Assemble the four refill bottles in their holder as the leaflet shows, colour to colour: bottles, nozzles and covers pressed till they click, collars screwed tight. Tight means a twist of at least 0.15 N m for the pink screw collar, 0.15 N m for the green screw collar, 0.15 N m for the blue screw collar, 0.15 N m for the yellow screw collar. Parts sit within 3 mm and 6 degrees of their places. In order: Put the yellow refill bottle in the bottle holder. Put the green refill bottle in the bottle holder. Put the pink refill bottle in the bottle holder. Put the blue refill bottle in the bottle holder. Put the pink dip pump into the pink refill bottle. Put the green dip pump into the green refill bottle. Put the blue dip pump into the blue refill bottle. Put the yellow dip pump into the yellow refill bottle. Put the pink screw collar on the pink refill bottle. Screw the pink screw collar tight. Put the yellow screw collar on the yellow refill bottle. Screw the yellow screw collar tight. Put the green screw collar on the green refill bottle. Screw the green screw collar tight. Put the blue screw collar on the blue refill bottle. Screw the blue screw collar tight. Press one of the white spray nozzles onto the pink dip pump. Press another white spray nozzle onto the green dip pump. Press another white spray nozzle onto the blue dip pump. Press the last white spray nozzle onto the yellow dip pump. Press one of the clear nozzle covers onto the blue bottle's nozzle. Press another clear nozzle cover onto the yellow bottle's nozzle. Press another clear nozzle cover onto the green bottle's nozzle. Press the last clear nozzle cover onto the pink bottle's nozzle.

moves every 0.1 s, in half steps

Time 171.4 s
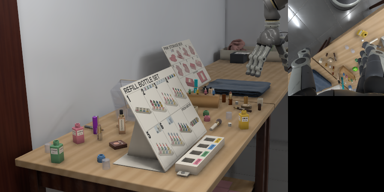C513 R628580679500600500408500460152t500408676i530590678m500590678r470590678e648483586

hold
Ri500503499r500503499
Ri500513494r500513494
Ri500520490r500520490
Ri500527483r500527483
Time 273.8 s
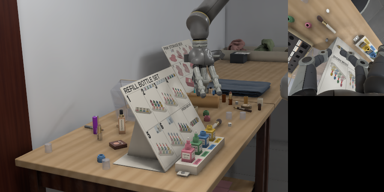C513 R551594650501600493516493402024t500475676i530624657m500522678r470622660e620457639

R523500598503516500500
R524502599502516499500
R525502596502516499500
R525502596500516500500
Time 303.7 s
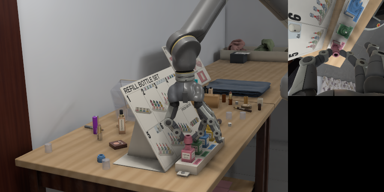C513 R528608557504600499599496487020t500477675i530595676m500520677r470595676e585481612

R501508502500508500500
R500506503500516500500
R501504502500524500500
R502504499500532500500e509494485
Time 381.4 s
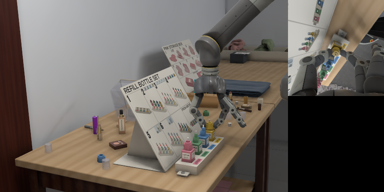C513 R552612603500600500598500481022t500476675i530611667m500521678r470613667e619481565

R500498500500564500500t500498500m500502500
R500500500500522500500t500497500m500503500
Rt500496500m500503500
Rt500494500i500504497m500506500r500504497
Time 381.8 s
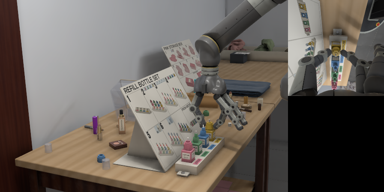C513 R552612603500600500588500453029t500473676i530616664m500525678r470617663e620485561

Ri500506495r500505496
R500494500500492500500t500497500i500506495m500503500r500505495
R501478502500472500500i500505496r500504496
R501470502500448500500
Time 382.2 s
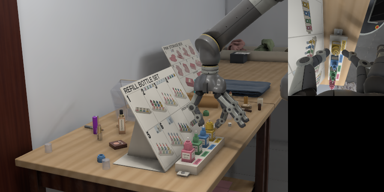C513 R552610603500600500593500462037t500469676i530623658m500529678r470622659e621483563

R501480502500422500500
R498496501500406500500r500501499
R498500501500402500500
R500502500500400500500
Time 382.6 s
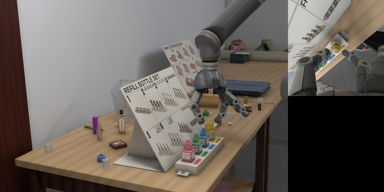C513 R552608603500600500596500529038t500468676i530624657m500529678r470624657e621473574

R500512500500400500500
R500520500500412500500t500505500m500494500
R500520500500440500500
R502514499500468500500t500505500m500494500
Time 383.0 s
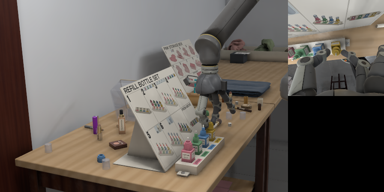C513 R552611603500600500559500581031t500471676i530624657m500525678r470624657e616470583

R502506499500488500500t500505500m500494500
Rt500505500m500499500
Rt500505500
Rt500504499i500499501m500490497r500499501
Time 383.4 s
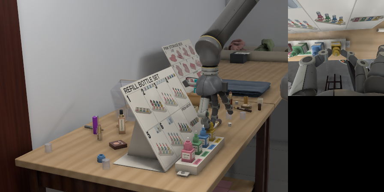C513 R552612603500600500554500584025t500476676i530624657m500524679r470624657e616470584

R500500500500508500500t500511496i500494505m500478492r500497503
R501500502500530500500t500517493i500493506m500469487r500494505
R500500500500558500500t500518492i500492506m500470486r500492506
R500500500500586500500t500519492i500492506m500470486r500492506e509526451
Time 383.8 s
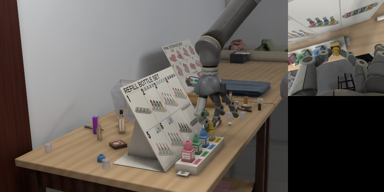C513 R552612603500600500578500562021t500477675i530616664m500521678r470617662e616471580

R500500500500602500500i500492506m500470487r500492506
R500500500500608500500i500492505r500492505
R500500500500606500500t500511496i500497502m500481493r500497502
R500500500500596500500t500502499i500503497m500497499r500503498
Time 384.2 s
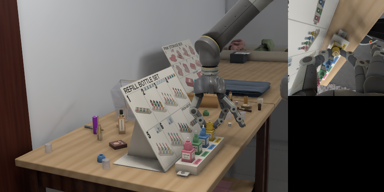C513 R552612603500600500599500485021t500476676i530609669m500521678r470610667e619480567

R500500500500574500500t500499500i500506496m500501500r500506496
R500500500500536500500t500498500m500502500
R500500500500508500500t500497500m500503500
Rt500494500i500502498m500506500r500503498
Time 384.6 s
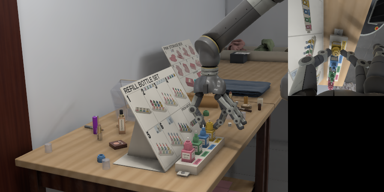C513 R552612603500600500592500461027t500473676i530615665m500524678r470615664e620484562

Rt500493500i500506496m500506500r500506496
Rt500496500i500508494r500507495
R501488502500484500500i500507495r500505496
R501470502500462500500i500503497r500503497
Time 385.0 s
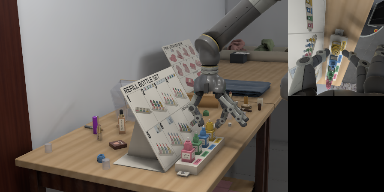C513 R552610603500600500595500470037t500469676i530622659m500529678r470622659e620483563

R501472502500436500500r500502498
R500488500500414500500i500502498
R500500500500404500500r500501499
R500502500500402500500
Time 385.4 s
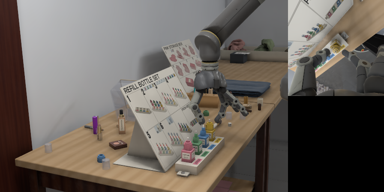C513 R552608603500600500593500535038t500469676i530624657m500529678r470624657e620474574

R500506500500400500500
R498516501501402502500t500501500m500497500
R498520501500422500500t500505500m500494500
R502518499500452500500
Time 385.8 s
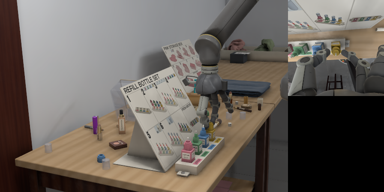C513 R552612603500600500552500585032t500471676i530624657m500526679r470624657e616470583

R502510499498478501500t500505500m500494499
R502502499498492501500t500505500m500494499
Rt500505500m500499500
R500500500t500505500
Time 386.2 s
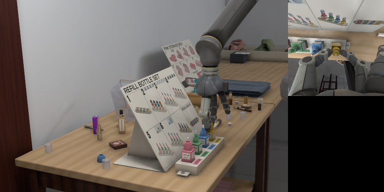C513 R552612603499600500546501589024t500476676i530624657m500523679r470624657e615469585

R500500500500502500500t500504499i500499501m500492498r500499501
R500500500500518500500t500510496i500494505m500480492r500496504
R501500502500540500500t500516493i500493506m500470487r500493506
R500500500500568500500t500517493i500492506m500470487r500492506
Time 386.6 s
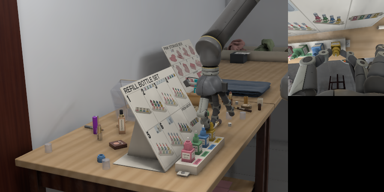C513 R552612603499600500565501576021t500477675i530619662m500521678r470620661e616470583

R500500500500594500500t500518492i500492506r500492506
R500500500500608500500t500518493i500492506r500492506
R500500500499610498500i500492505r500492505
R500500500499610498500i500492505r500492505e511546434
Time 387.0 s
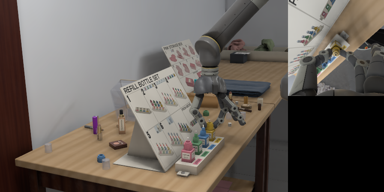C513 R552613603500600499600500504020t500477675i530609669m500521678r470609668e618477571

R500500500500608500500t500516494i500493504m500474489r500493504
R500500500500580500500t500507498i500500501m500488496r500500501
R500500500500544500500t500499500i500505497m500500501r500505497
R500500500500518500500t500498500m500502500
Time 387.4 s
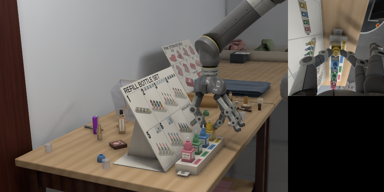C513 R552612603500600500589500454023t500476676i530609669m500522679r470609669e620485561

Rt500497500m500502500
Rt500497500m500503499
Rt500494500i500506496m500506500r500505496
Ri500510493r500509494
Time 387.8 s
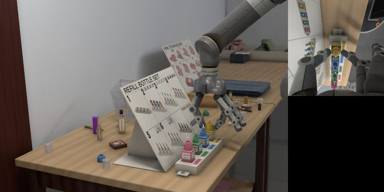C513 R552613603500600500588500453033t500471676i530614666m500527678r470614665e620485561

R501496502500494500500i500510492r500510493
R501480502500474500500i500508494r500507494
R500468500500450500500i500504496r500504496
R500478500500424500500r500503497
